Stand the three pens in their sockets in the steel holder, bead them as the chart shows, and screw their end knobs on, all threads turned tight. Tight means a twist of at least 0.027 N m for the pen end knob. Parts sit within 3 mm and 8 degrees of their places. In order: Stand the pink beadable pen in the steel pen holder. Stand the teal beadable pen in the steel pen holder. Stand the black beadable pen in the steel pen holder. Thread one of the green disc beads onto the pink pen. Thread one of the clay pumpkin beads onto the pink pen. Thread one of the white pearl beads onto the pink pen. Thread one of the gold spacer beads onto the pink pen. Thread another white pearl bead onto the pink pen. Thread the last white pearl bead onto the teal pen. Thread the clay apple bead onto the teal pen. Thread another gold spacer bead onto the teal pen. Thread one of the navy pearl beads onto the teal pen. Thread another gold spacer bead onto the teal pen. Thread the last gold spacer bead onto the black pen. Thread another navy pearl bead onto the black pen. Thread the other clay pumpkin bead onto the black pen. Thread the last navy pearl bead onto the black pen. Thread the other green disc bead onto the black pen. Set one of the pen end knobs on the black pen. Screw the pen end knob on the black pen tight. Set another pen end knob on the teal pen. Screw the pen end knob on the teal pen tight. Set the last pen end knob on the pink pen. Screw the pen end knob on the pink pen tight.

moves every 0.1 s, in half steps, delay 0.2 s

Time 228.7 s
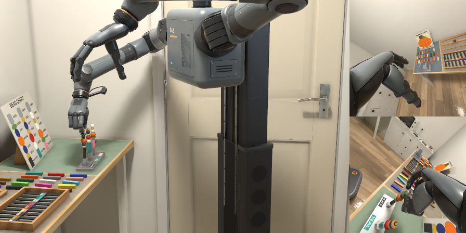C514 R405624698500600494497494400010t517528608i526565609m506544575r487540566e476542759 L452545540494600500593506537096t517513622i529394623m506393625r482393621e564496526

R505500497501396498500e423526449
R506500499501400498500
R504498501503410500500e445512456
R504500501503428500500 L500500500
R503500502503460500500
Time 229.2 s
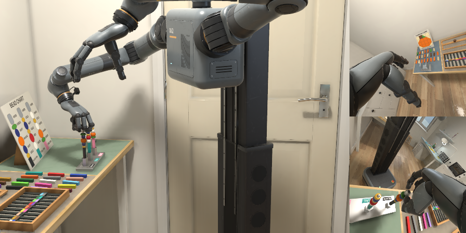C514 R406624697505600497581494442010t517528608i526565609m506544575r487540566e457552746 L452545540494600500593506537096t517513622i529394623m506393625r482393621e564496526

R502500501503488500500
R502500501501498498500
hold
hold
Rt500502500i500497500
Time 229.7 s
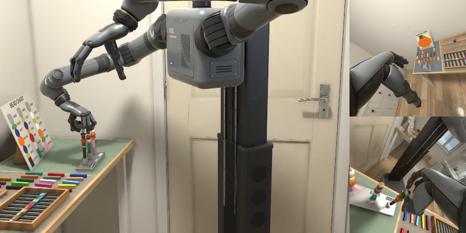C514 R407624697506600500596494472010t517528608i526565609m506544575r487540566e452553742 L452545540494600500593506537096t517513622i529394623m506393625r482393621e564496526

Rt500505500i500494500
hold
R500500497i500494500
Rt500498499i500499499
R500500500t501500499i500497498m500500499r500500499
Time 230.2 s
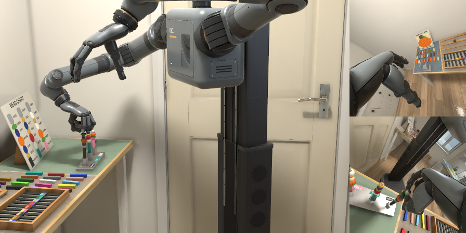C514 R407624697506600500596494472004t517531608i525560610m506544575r487540566e452553742 L452545540494600500593506537096t517513622i529394623m506393625r482393621e564496526

Rt501503498i500496497m500500497r500500497
hold
R500500500500504500500t501506498i500495498m500500497r500500497
R500500500500528500500m500500497r500500497
R497500500502558501500m500500497r500500497
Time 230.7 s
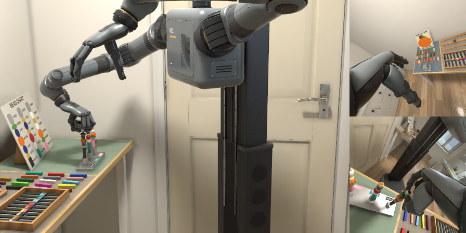C514 R407624697506600500596494471004t517531607i525558608m506544572r487540564e452553742 L452545540494600500593506537096t517513622i529394623m506393625r482393621e564496526

R496500505502582501500t501505498i500495498m500500497r500500497
R496500505500596500500m500500497r500500497e555470549
R498500503497600500500m500500497
R498500503499602502500
R498500503499604502500m500500497r500501499
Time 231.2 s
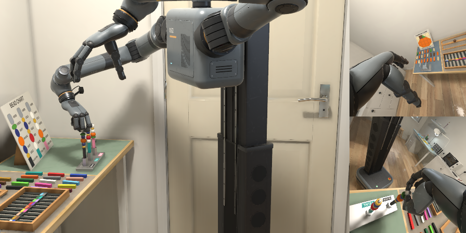C514 R406624697504600497556495417003t517532607i525558608m506544568r487540559e461549749 L452545540494600500593506537096t517513622i529394623m506393625r482393621e564496526

R499500502499602502500e561434539 L501500498
R499500502499586502500
R499500502499570502500m500501499r500501499
R498500503499564502500e492410501
R499502504500550503500e470410489
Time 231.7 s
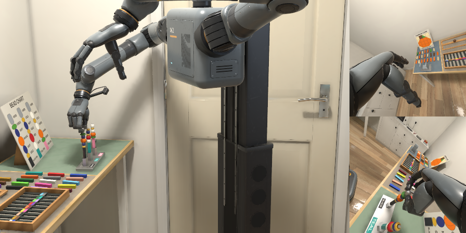C514 R405624698499600495470495405003t517532607i525558608m506544564r487541558e476534760 L453545540494600500593506537096t517513622i529394623m506393625r482393621e564496526

R500500500499534502500r500501499
R504498495497524500500
R504500495499522502500e548552517
R503500502499524502500 L500498503
R501498506499524502500 L500498503
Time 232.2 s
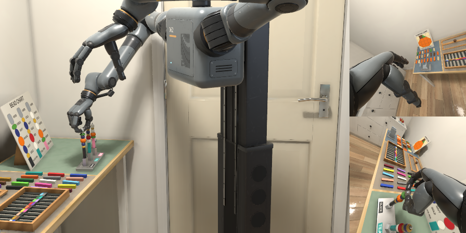C514 R405624698497600495437494422003t517532607i525558609m506545564r486542556e475520760 L452545540494600500593505537096t517513622i529394623m506393625r482393621e565496526

R498498503502524501500e556566506
R497498500502522501500
R498498499500524500500
R500500500500542500500
R502498501499562502500
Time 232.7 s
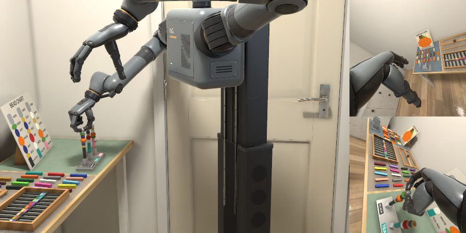C514 R405624699495600496421494438003t517532607i525558609m506545564r486542556e490537763 L452545540494600500593506537096t517513622i529394623m506393625r482393621e564497526

R504498501499574502500
R504498498500586500500 L504500498
R502500497500598500500e535622395
R502500497502604501500
R504500498503604500500
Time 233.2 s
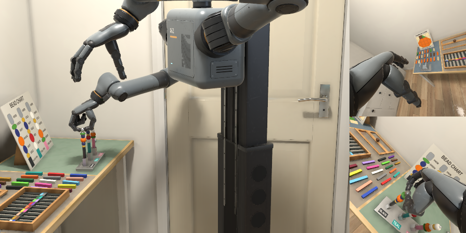C514 R406624699493600498400493502003t517532607i525558609m506545564r486542556e510570749 L453545540494600500593506537096t517513622i529394623m506393625r482393621e564496526

R504502498501602498500e460574389
R504502495501600498500
R504500495501586498500
R502500494501566498500t502503499i500497499
R501500498501538498500t500501500i500499500 L499500502
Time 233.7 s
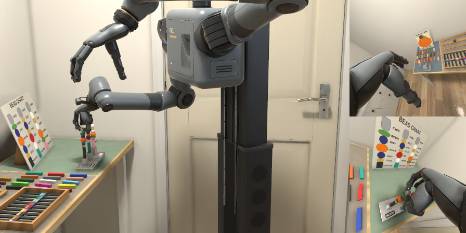C514 R407624700493600504438493578003t517532607i525558609m506545564r486543556e506593718 L453545540494600500593506537096t517513622i529394623m506393625r482393621e565496526

Rt500499500i500501500
Rt500499500i500501500
Rt500498499i500502499
Rt500497500i500503500
Rt500495501i500505500
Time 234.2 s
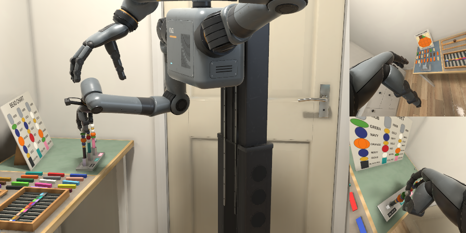C514 R407624699495600505466493594005t516530607i525559609m506545564r486542556e500597707 L452545540494600500593506537096t517513622i529394623m506393625r482393621e564496526

Rt500497500i500505500m500499503r500499502
Rt501500500m500500506r500499505
Rm500500506r500500506
R500500500500494500500m500500506r500499505 L501498498
R497500500500468500500m500500505r500499505e519490541 L501500498
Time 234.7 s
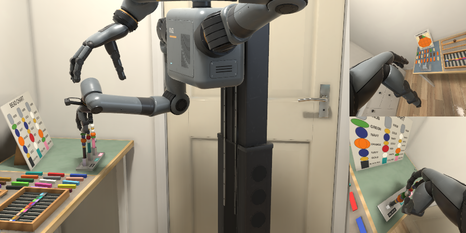C514 R407624699495600506465493594012t516526607i526565609m506544566r487542558e500597707 L452545540494600500593506537096t517513622i529394623m506393625r482393621e564496526

R497500500500440500500m500499504r500499504
R498500503500416500500m500500503
R496500505500402500500r500500502e551442612 L500498503
R498498503499398502500
R497498498499396502500e523410616
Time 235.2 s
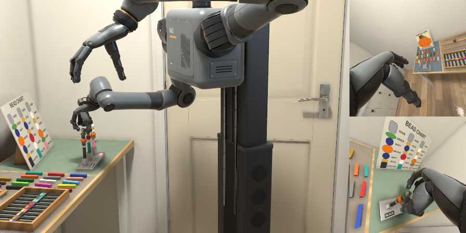C514 R406624699494600504424493565011t517527607i526565609m506544574r487541566e506592720 L452545540494600500593506537096t517513622i529394623m506393625r482393621e565496526

R495498496499396502500
R495498496497398500500
R497498498497406500500
R497498498498416499500e431378570 L500500500
R498498496498430499500e432400543
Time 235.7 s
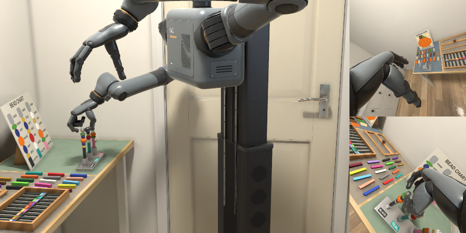C514 R405624699494600498404494474011t517527607i526565609m506544575r487541567e509567751 L452545540494600500593506537096t517513622i529394623m506393625r482393621e564496526

R500498497497446500500
R500500497497454500500e425402517
R501500498500458500500
R499498502500460500500e428422494
R498500503501456498500e465490493
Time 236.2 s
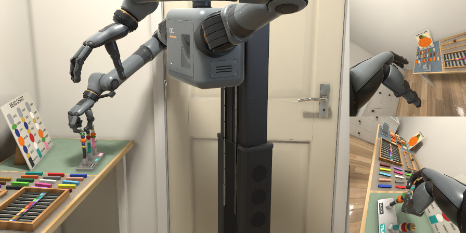C514 R405624698496600495434493425011t517527607i526565609m506544575r487541567e489538763 L452545540494600500593506537096t517513622i529394623m506393625r482393621e564496526

R500498497500444500500e495554493
R503496492498436499500
R504496495498428499500
R502498497500412497500
R501500493500400497500
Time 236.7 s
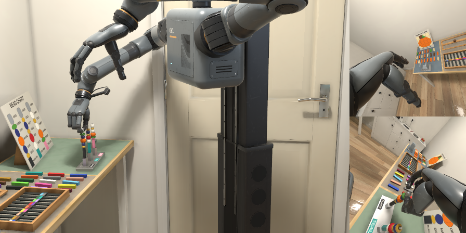C514 R405624698499600494478494403011t517527607i526565609m506544575r487541567e480538761 L452545540494600500593506537096t517513622i529394623m506393625r482393621e564496526

R501500493500398497500
R502500497501396498500
R506500499503396500500e423516449
R506500499503402500500
R504498501503416500500
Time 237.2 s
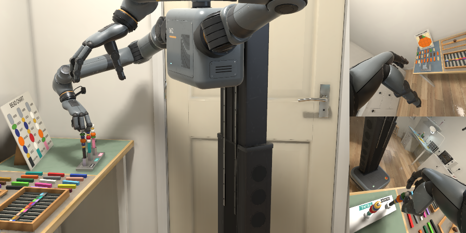C514 R406624697504600496566494426011t517527607i526565609m506544575r487541567e463551750 L452545540494600500593506537096t517513622i529394623m506393625r482393621e564496526

R503500502503438500500
R500500503503468500500
hold
L500498503
hold
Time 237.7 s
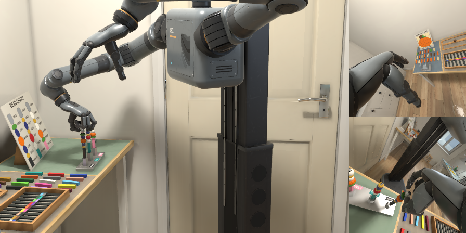C514 R407624697506600500596494473011t517527607i526565609m506544575r487541567e452553742 L452545540494600500593506537096t517513622i529394623m506393625r482393621e564496526

hold
R497502498
Rt500503500i500497500
R498502496t500505500i499495500 L501500498
hold
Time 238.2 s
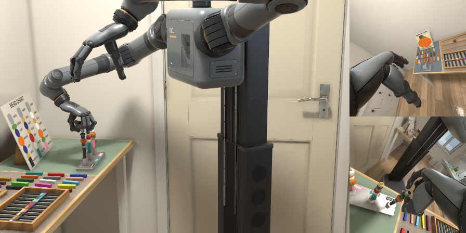C514 R407624697506600500596495472011t517527607i526565609m506544575r487541567e452553741 L452545540494600500593506537096t517513622i529394623m506393625r482393621e564496526

Ri499495500
Ri499495500
Rt500498499i500499499r500500499
Rt501501499i500498498m500500497r500500497
Rt501504498i500497497
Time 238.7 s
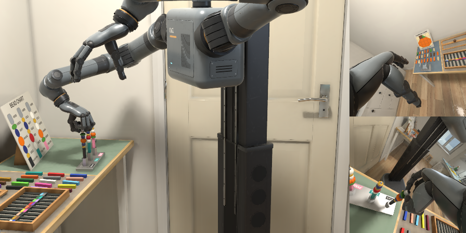C514 R406624696506600500596495472004t517531608i525559609m506544575r487541567e452554741 L452545540494600500593506537096t517513622i529394623m506393625r482393621e564496526

R500500500500504500500i500497498m500500497r500500497
R500500500500528500500t501505498i500495498m500500497r500500497
R499500502500556500500m500500497r500500497
R499498504500580500500m500500497r500500497 L500500503
R498498506499596502500i500496499m500500497r500500497e556470552
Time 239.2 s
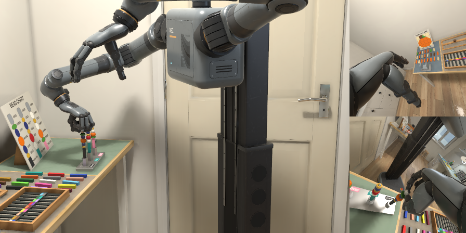C514 R406624696506600500591495458003t517532607i525558608m506544571r487541562e453554742 L452545540494600500593506537096t517513622i529394623m506393625r482393621e565496526

R498500506499604502500m500500497
R499500504497604500500m500500497r500501497
R499500504497604500500
R498500503500600500500m500500497e561438539 L500500497
R499500502500586500500m500501498r500501499
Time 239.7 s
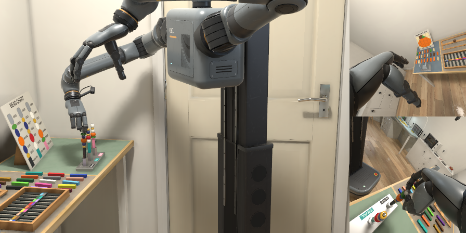C514 R405624698502600495521495402003t517532607i525558609m506544566r487541558e468546755 L452545540494600500593506537096t517513622i529394623m506393625r482393621e564496526

R499500502499572502500 L501500498
R499500504500566503500t501505499i500495498r500501499e495412503
R500500503500552503500e481416495 L500500500
R501500498499536502500e492462497
R504500495497526500500
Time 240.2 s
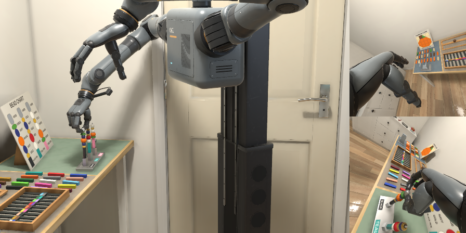C514 R405624699498600496449495414003t517532607i525558609m506545564r486543556e477526761 L453545540494600500593506537096t517513622i529394623m506393625r482393621e565496526

R504500498499524502500e556556516
R500500503500526503500e570576515 L500500503
R499500504500528503500e563574507 L500498503
R499500502499528502500
R498498499500532500500e553566494
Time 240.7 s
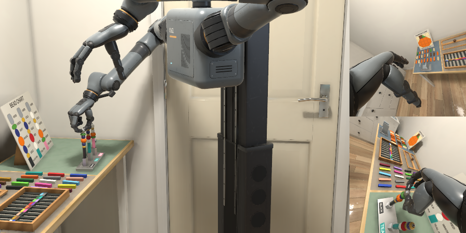C514 R405624699496600495429494430003t516532607i525558609m506545564r486543556e485531763 L452545540494600500593506537096t517513622i529394623m506393625r482393621e564496526

R500500500500550500500e573598476
R500498500499570502500
R503498502500584503500
R503498500502594501500e556634404 L502500497
R502500497500600500500
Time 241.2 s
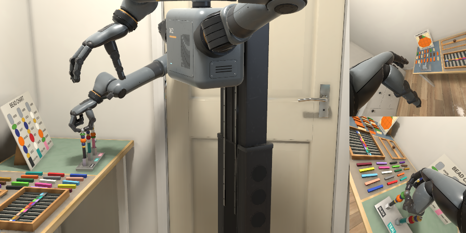C514 R405624699494600496404493473003t516532607i525558609m506545564r486543556e504557757 L452545540494600500593506537096t517513622i529394623m506393625r482393621e564496526

R502500497500602500500
R504502498501604498500e474586388
R504502498501604498500
R504500495501594498500
R504500495501580498500
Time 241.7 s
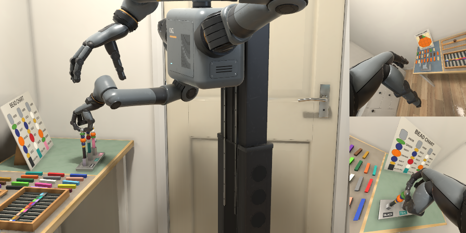C514 R406624700493600502423493564003t516532607i525558609m506545564r486543556e510587728 L452545540494600500593506537096t517513622i529394623m506393625r482393621e564496526

R501500496503554500500t501503499i500497498
R501502498501524498500t500500499i500499500 L500498503
Rt500499500i500501500
R500500503501500498500t500498500i500502500
Rt500498500i500503500
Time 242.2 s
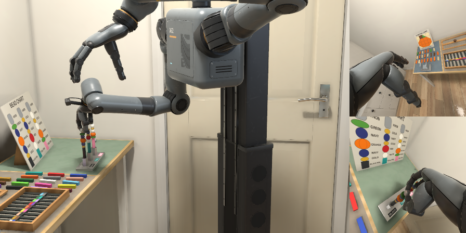C514 R407624699495600505466493594004t516531607i525558609m506545564r486543556e500597707 L452545540494600500593506537096t517513622i529394623m506393625r482393621e564496526

R498500499t500497500i500503499
Rt501496500i501505500m500499504r500499504
Rt501499500m500500506r500499505
Rm500500506r500499505 L500500500
Ri500501500m500500506r500499506
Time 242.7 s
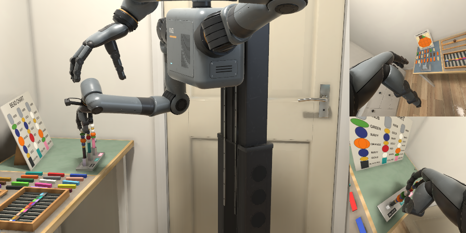C514 R407624699495600506466493594011t516527607i525563609m506545566r487542558e500597707 L452545540494600500593506537096t517513622i529394623m506393625r482393621e564496526

R500500500500482500500m500499505r500499505e510494526 L501500498
R497500500500452500500m500499504r500499504
R498500503500422500500 L502500501
R496498505500400500500r500500501e554444615
R498498503500390500500r500500501
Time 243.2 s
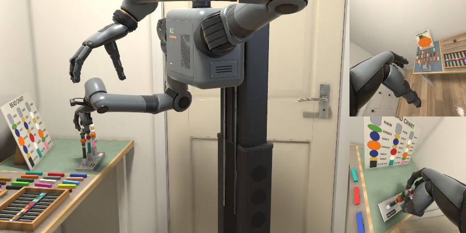C514 R407624699495600505450493586010t517528607i526565609m506544574r487541565e502595713 L452545540494600500593506537096t517513622i529394623m506393625r482393621e564496526

R496498499499386502500e530404626
R494498495499386502500
R495498493497394500500
R497498498497404500500e443362598
R497498500497422500500e435378569
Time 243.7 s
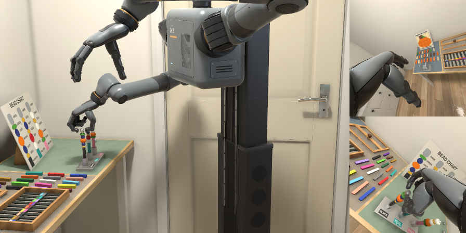C514 R405624699493600499400493493010t517528607i526565609m506544574r487540567e510573745 L453545540494600500593506537096t517513622i529394623m506393625r482393621e564496526

R498498499497434500500e440406540
R500500497497440500500e428404527
R499498494500444500500
R500498497500454500500e396376499
R496498502500462500500e423418490
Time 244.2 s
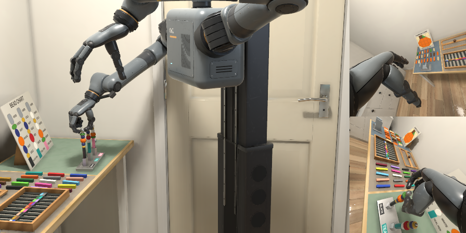C514 R405624698496600495428493431010t517528607i526565609m506544574r487540567e494543762 L453545540494600500593506537096t517513622i529394623m506393625r482393621e564496526

R498498503500464500500
R501496498498462499500
R502496497498462499500
R502498497500456500500e497550495 L500498503
R502500497501428498500
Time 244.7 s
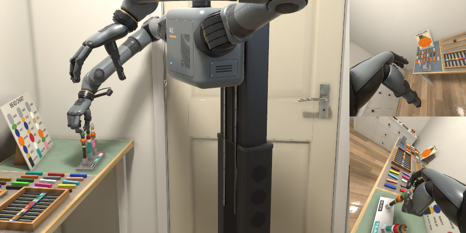C514 R405624698498600494458494409010t517528607i526565609m506544574r487540567e478528761 L452545540494600500593506537096t517513622i529394623m506393625r482393621e565496526

R501500496501398498500
R501500493498386499500 L498502496
R501500496500384497500 L500502497
R504500498501384498500
R503498500503390500500e428524446
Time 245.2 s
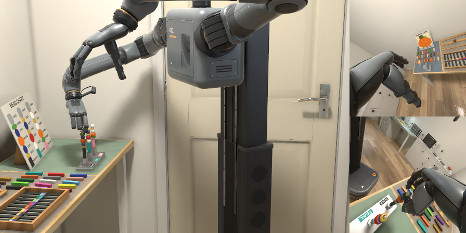C514 R406624697503600494539493408010t517528607i526565609m506544574r487540567e469546755 L452545540494600500593506537096t517513622i529394623m506393625r482393621e564496526

R504498501504406501500
R503500502503426500500
R502502504503458500500 L499498502
R499500504
hold
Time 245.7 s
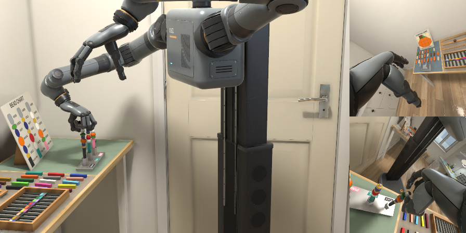C514 R407624696507600499595493471010t517528607i526565609m506544574r487540567e453553742 L452545540494600500593506537096t517513622i529394623m506393625r482393621e565496526

hold
R500502497
R499504492t501502501i500497500
Rt500505501i499495500
R500500497t500504500 L501500498
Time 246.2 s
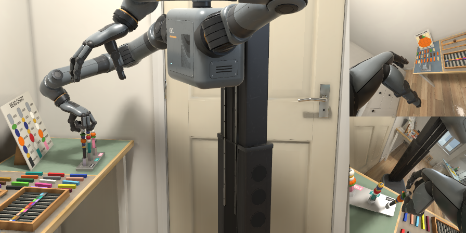C514 R407624697506600500596494473010t517528607i526565609m506544574r487540567e452553741 L452545540494600500593506537096t517513622i529394623m506393625r482393621e564496526

Rt500503500i500495500
R500500500499500502500i499495500
Rt501499499i500498499
Rt501501498i500497497m500500498r500500497
Rt501504498i500497497m500500497
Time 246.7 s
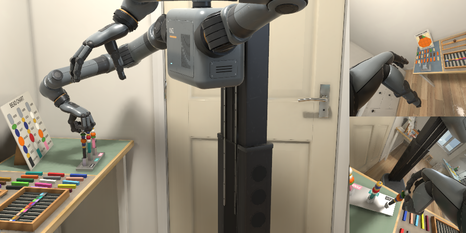C514 R407624696506600500596495473004t517531608i525559610m506544574r487540567e452554741 L452545540494600500593506537096t517513622i529394623m506393625r482393621e564496526

R500500500500504500500r500500497
R499500502500528500500t500506498i499495498m500500497r500500497
R498500503500558500500m500500497r500500497 L502500501
R499500504500582500500m500500497r500500497
R498500509500596500500m500500497r500500497e555472549 L500500503
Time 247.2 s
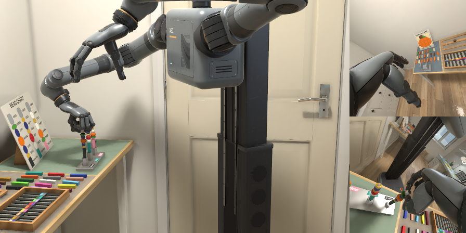C514 R406625696506600499591495458003t517532607i525558608m506544571r487540563e453554742 L452545540494600500593506537096t517513622i529394623m506393625r482393621e564496526

R497498508500602500500m500500497e564462554
R497498508499604502500t502505499m500500497r500501497e573458553
R498500506499604502500e572450547
R499500502499600502500m500500497 L502498497
R500500500499586502500m500501498r500501499
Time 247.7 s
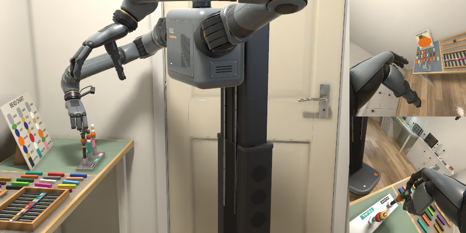C514 R405625698502600496520495402002t516532607i525558608m506544566r487541558e468546755 L452545540494600500593506537096t517513622i529394623m506393625r482393621e564496526

R500500503499572502500e525430517 L500500500
R498500503500566503500
R498500503500554503500e482420496
R501500498497538500500e504474501
R505500494497528500500
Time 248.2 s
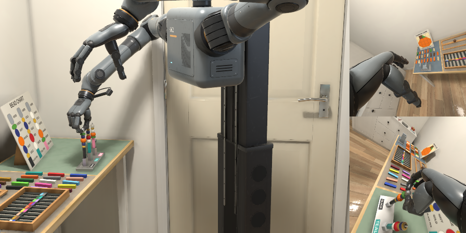C514 R405624699498600496449495414003t516532607i525558608m506545564r487542557e477527761 L452545540494600500593506537096t517513622i529394623m506393625r482393621e564496526

R503498500499528502500
R502498504500530503500e569578509 L500498503
R499498504500530503500
R497500500499530502500e553568494
R498500499500546500500e565586483
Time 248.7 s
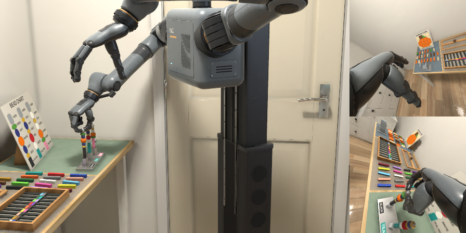C514 R405624699496600495426494433003t516532607i525558609m506545564r487542557e487534763 L452545540494600500593506537096t517513622i529394623m506393625r482393621e564496526

R501498498500568500500e584620459
R504498501499584502500
R504498501500594503500 L504498498
R503500500502600501500e533624394
R502500497501602498500
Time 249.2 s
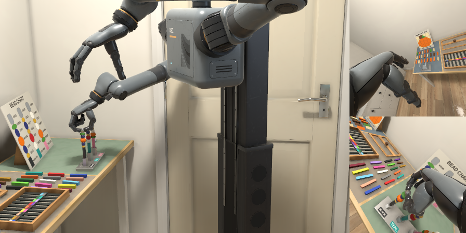C514 R406624700493600497401493486003t516532607i525558609m506545564r487542557e507562754 L452545540494600500593506537096t517513622i529394623m506393625r482393621e564496526

R502502497501604498500
R502502497500604500500e460578386 L497502500
R505500497501598498500
R504500495501582498500
R502500494501560498500t502503499i500497499
